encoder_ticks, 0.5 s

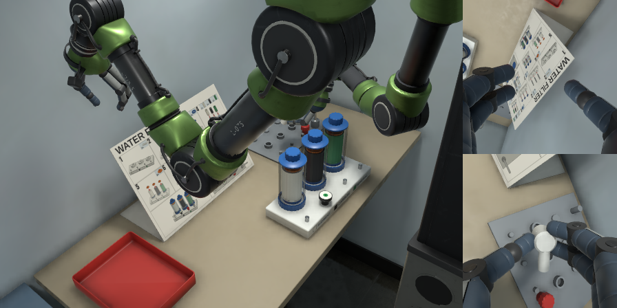R joints 30 4 92 23 -110 -23, 517 -335 957, 62 32 -72, 79 -30 54, 10, tips 0 -12 144, 12 15 146, -12 16 146. L joints 3 31 113 -5 -106 -156, 611 225 1258, 4 -21 -98, 90 43 -6, 49, tips 0 34 146, 12 -33 146, -12 -32 147. Torso joints 789. Base. Camera -221 696 1774, 56 -57 -60, -75 -66 -6
2393,2093,3095,2306,800,1782,10,0,-12,144,12,15,146,-12,16,146,2078,2396,3337,1990,844,277,49,0,34,146,12,-33,146,-12,-32,147,789,0,0,2048

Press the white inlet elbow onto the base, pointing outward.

2182,1985,3388,1899,785,1260,0,0,14,130,12,-7,135,-12,-7,135,2078,2396,3338,1990,844,277,50,0,34,146,12,-33,147,-12,-33,147,789,0,0,2048
